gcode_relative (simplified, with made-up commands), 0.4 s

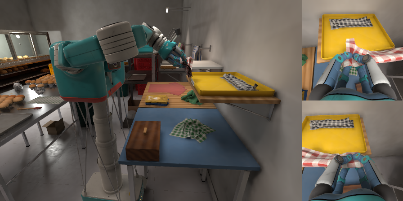R 511 -146 458, 80 -1 -60, -42 -71 -56, 2, tips 0 -7 124, 7 0 124, 0 9 125, -9 0 124. L 514 47 457, 78 -19 -60, 32 -70 64, 2, tips 0 8 124, 10 0 125, 0 -7 128, -9 0 125. Base. Camera 467 -862 567, -14 92 -38, 99 14 -2

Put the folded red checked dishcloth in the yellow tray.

T1 G91 G1 X-0.7 Y0.3 Z0.3 A0.0 B0.0 C0.0 S0.0
T2 G91 G1 X-0.7 Y0.3 Z0.3 A0.0 B0.0 C0.0 S0.0
M100 (base) -0.9 -1.8 1.7
